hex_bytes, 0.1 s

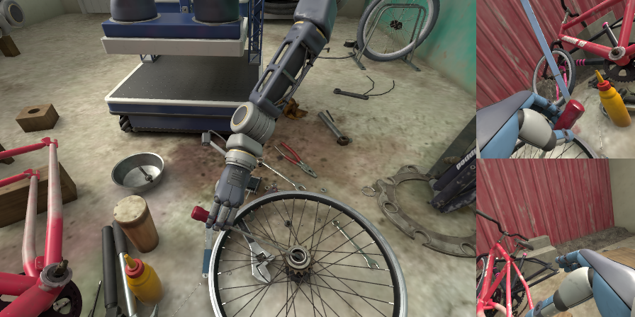R -644 187 571, 56 41 -72, -74 -15 -66, 81, tips 13 -10 103, 18 89 104, 3 90 105, -11 90 102. L -52 408 265, -36 88 -30, 2 33 94, 18, tips 13 -19 105, 18 -50 106, 4 -50 106, -11 -47 103. Camera 598, 0 67 74, 100 1 0

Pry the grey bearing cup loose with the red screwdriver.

80080080080080080000080080080080080080080080080080080080080480480D8017E6806F6D800800800800800800800800800800800800
